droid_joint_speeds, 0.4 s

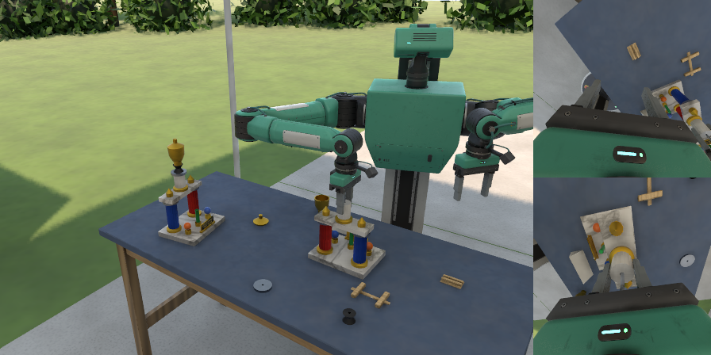R joints 94 44 -89 117 -86 92 2, 504 -167 202, 1 0 -100, 94 -33 1, 39. L joints 124 46 -112 122 111 -81 103, 462 183 272, 0 0 -100, 53 -85 0, 78. Torso joints 537. Base. Camera 1739 16 869, -86 -30 -42, -32 95 -3

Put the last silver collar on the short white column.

[0.05, 0.00, -0.02, 0.00, 0.04, 0.00, 0.00, 0.51, 0.00, 0.00, 0.00, 0.00, 0.00, 0.00, 0.00, 0.30, 0.000, 0.000, 0.000, 0.000]
